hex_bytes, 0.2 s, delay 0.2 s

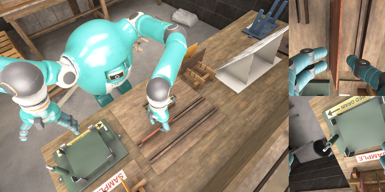R -326 454 190, -26 96 -10, 92 28 28, 126, tips 0 -75 146, 12 74 147, -12 74 147. L 14 602 275, 0 100 0, 59 0 -80, 28, tips 0 23 146, 12 -22 146, -12 -22 147. Base. Camera 742, -6 82 57, 100 7 0

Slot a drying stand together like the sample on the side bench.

8008008008008008000008008008008008008008008008007FD8008B2800800800EAE8007C9800800833800800835800800800800
